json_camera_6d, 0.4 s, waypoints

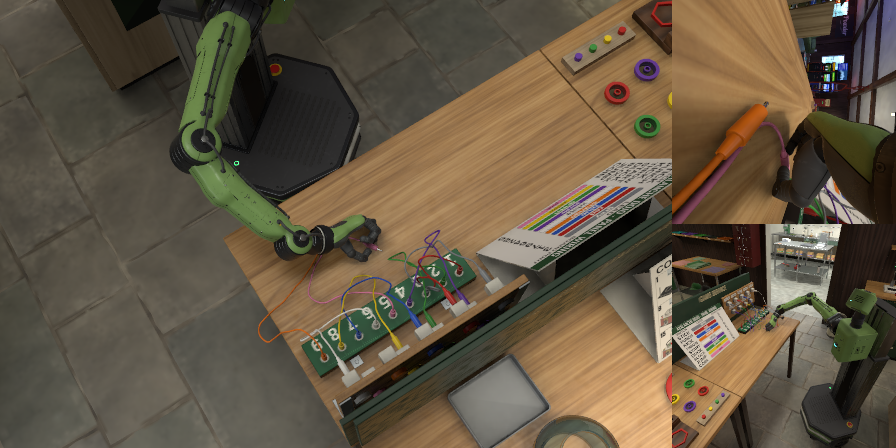R 91 55 1788, 74 52 42, 43 -85 30, 9, tips 17 30 106, 18 64 107, 7 43 74, -10 40 66. Base. Camera 2512, -6 -36 -93
{"arm": {"position": [0.091, 0.055, 1.788], "rotation": [-0.514, 0.047, 0.856, 0.428, -0.851, 0.304], "gripper": 0.009, "thumb": [0.017, 0.030, 0.106], "index": [0.018, 0.064, 0.107], "middle": [0.007, 0.043, 0.074], "ring": [-0.010, 0.040, 0.066]}, "base": [0.000, 0.000, 0.000]}

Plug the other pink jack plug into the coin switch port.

{"arm": {"position": [0.090, 0.056, 1.791], "rotation": [-0.515, 0.046, 0.856, 0.429, -0.851, 0.303], "gripper": 0.001, "thumb": [0.018, 0.034, 0.107], "index": [0.019, 0.058, 0.108], "middle": [0.007, 0.044, 0.074], "ring": [-0.010, 0.040, 0.066]}, "base": [0.000, 0.000, 0.001]}
